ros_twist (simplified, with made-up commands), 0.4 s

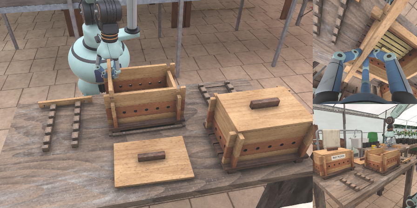R 346 -68 216, -3 -9 -100, 29 95 -9, 14, tips 0 -16 147, 10 9 145, -11 9 144. Base. Camera 1187 -293 775, -68 35 -64, 46 89 -1

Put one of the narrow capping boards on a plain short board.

twist: {linear: {x: -0.006, y: -0.002, z: -0.025}, angular: {x: -0.04, y: 0.03, z: 0.02}}
gripper: {position: 0.000}
thumb: {thumb_x: 0.000, thumb_y: 0.000, thumb_z: 0.000}
index: {index_x: 0.000, index_y: 0.000, index_z: 0.000}
middle: {middle_x: 0.000, middle_y: 0.000, middle_z: 0.000}
cmd_vel: {linear: {x: 0.000, y: 0.000}, angular: {z: 0.000}}
